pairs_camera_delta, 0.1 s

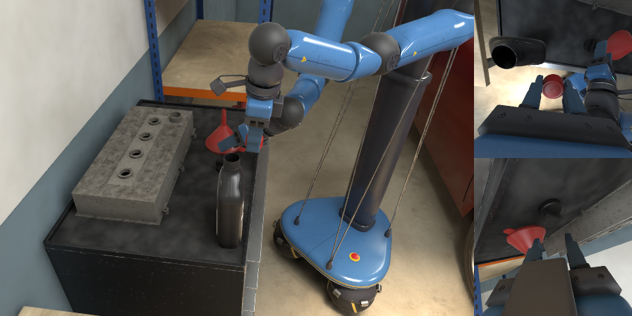R -22 -39 1029, -66 32 68, -64 24 -73, 46. L 38 -40 799, -9 73 68, 13 -67 73, 38. Camera 675, 3 -79 -61

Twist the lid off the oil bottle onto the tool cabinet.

R: position x=+6 y=-22 z=+22 rotation rx=+15.5 ry=-5.7 rz=+8.2 | L: position x=-15 y=+6 z=+48 rotation rx=+0.5 ry=+5.9 rz=+3.0 grip=-10
